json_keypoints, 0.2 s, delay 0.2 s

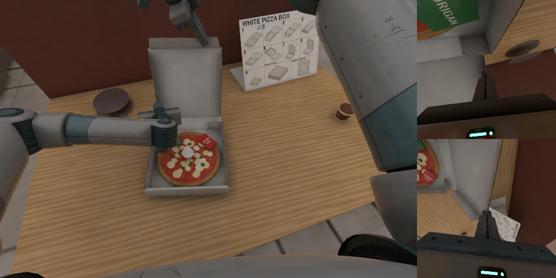R 755 -53 303, 28 -43 -86, 94 -6 33, 2. L 679 139 99, 88 22 -43, -19 98 11, 2. Base. Head -6 54. Camera 129 -6 628, 57 -6 -82, -10 -100 0
{"right": {"points": [721.8, -2.1, 406.2, 745.0, -52.8, 299.4, 765.5, -54.1, 306.7]}, "left": {"points": [574.2, 113.3, 150.8, 677.3, 150.0, 100.4, 681.4, 128.6, 98.1]}, "base": [0.0, 0.0, 0.000], "head": [-0.098, 0.951]}

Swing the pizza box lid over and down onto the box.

{"right": {"points": [721.2, -1.7, 405.0, 744.7, -52.5, 298.4, 764.7, -53.8, 305.5]}, "left": {"points": [574.7, 113.1, 150.8, 675.2, 165.3, 102.8, 685.4, 112.7, 97.2]}}
